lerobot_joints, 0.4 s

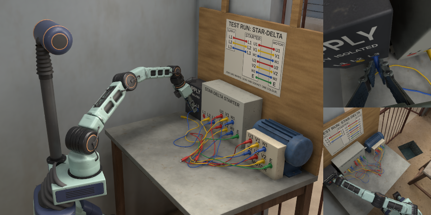R joints -43 58 -21 45 8 51 22, 716 407 77, 48 10 -87, 17 -99 -1, 12. Torso joints 213. Base. Camera -121 -1508 949, 29 88 -38, 95 -32 -1
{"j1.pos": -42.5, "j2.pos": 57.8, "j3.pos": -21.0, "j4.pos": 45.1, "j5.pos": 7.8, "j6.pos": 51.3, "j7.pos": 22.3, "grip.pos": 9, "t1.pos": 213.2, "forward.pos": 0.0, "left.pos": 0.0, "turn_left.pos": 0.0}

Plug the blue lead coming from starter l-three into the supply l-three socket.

{"j1.pos": -42.9, "j2.pos": 55.2, "j3.pos": -20.7, "j4.pos": 47.1, "j5.pos": 7.5, "j6.pos": 52.8, "j7.pos": 21.4, "grip.pos": 21, "t1.pos": 213.3, "forward.pos": -0.2, "left.pos": -0.1, "turn_left.pos": 0.0}
